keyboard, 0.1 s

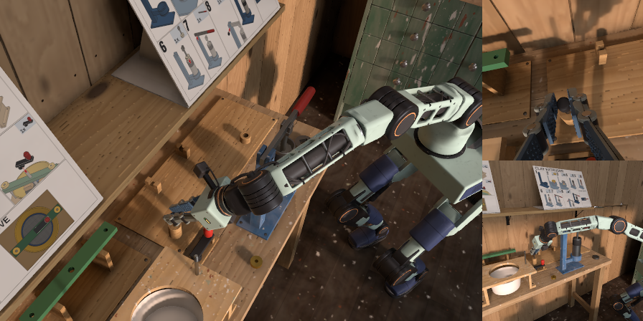R -110 906 591, -65 71 28, 40 0 92, 18. Base. Camera 999, 4 77 64, 100 -5 0

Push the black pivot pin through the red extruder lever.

> r9 x18
